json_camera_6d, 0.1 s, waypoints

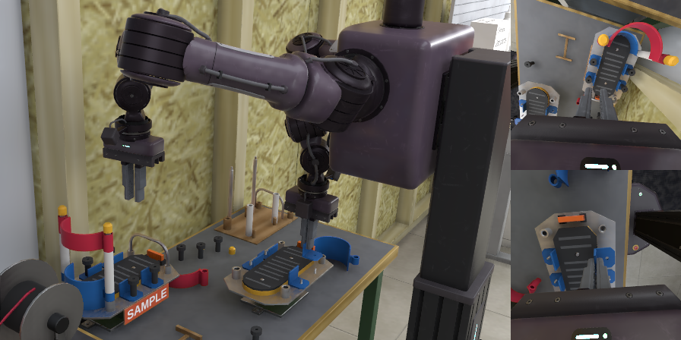R 118 164 1422, -6 94 35, 84 23 -49, 2. L -239 48 1242, -5 94 34, -92 -18 35, 13. Base. Camera 760, 5 -94 -34
{"right": {"position": [0.118, 0.164, 1.422], "rotation": [0.535, -0.263, 0.803, 0.842, 0.233, -0.486], "gripper": 0.002}, "left": {"position": [-0.239, 0.048, 1.242], "rotation": [-0.390, 0.298, -0.871, -0.919, -0.180, 0.350], "gripper": 0.013}, "base": [0.000, 0.000, 0.000]}

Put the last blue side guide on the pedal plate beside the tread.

{"right": {"position": [0.119, 0.177, 1.418], "rotation": [0.545, -0.260, 0.797, 0.836, 0.236, -0.495], "gripper": 0.000}, "left": {"position": [-0.239, 0.048, 1.243], "rotation": [-0.390, 0.297, -0.872, -0.919, -0.180, 0.350], "gripper": 0.013}, "base": [0.000, 0.000, 0.000]}
